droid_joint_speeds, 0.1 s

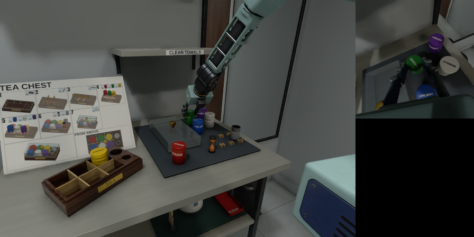R joints 4 63 16 81 59 -15 115, 788 68 85, 68 0 -73, 0 -100 0, 48. Torso joints 437. Camera -45 353 393, 90 -24 -36, -26 -97 0

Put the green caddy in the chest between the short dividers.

[-0.27, -0.31, -0.37, 0.09, 0.62, 0.24, -0.30, 0.72, 0.004]
